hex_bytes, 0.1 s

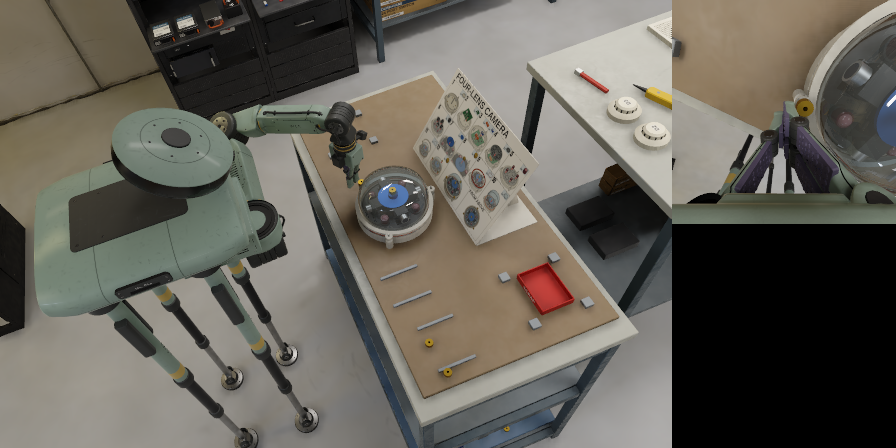R -126 1225 1071, 0 100 0, 76 0 -65, 0. Base. Camera 1312, -11 80 59, 99 14 0

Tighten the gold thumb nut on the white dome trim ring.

800800800800800800FEF800800800
